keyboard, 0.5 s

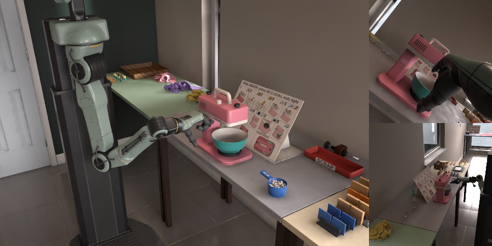R 62 608 1343, 53 77 36, 60 -64 48, 74, tips 20 -7 149, 20 119 150, 8 53 90, -14 48 80. Base. Camera 1549, -1 39 92, 100 3 0

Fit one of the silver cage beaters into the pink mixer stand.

> a53 f18 w67 k8 q14 j7 x28 thumb 0 14 -3 index 0 -18 -5
